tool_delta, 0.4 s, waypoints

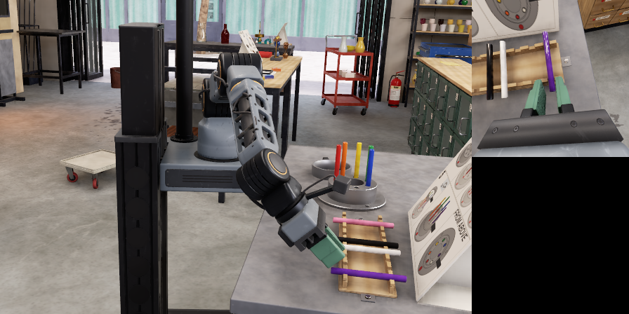R 185 420 854, 69 72 -13, -19 0 -98, 21. Base. Camera 1330, 1 28 96, 100 -3 0

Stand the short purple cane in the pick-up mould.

R482500524 B500500500
